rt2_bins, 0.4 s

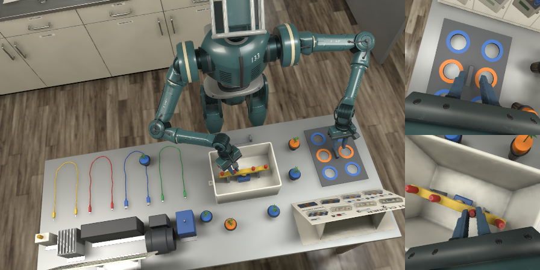R 447 -89 123, 31 20 -93, 54 -84 0, 16. L 408 420 97, 38 0 -92, 2 -100 1, 32. Base. Camera 980 -193 1617, -44 -1 -90, 15 99 -8

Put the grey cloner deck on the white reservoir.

0 128 128 126 128 128 128 192 128 128 128 128 128 128 180 128 128 128
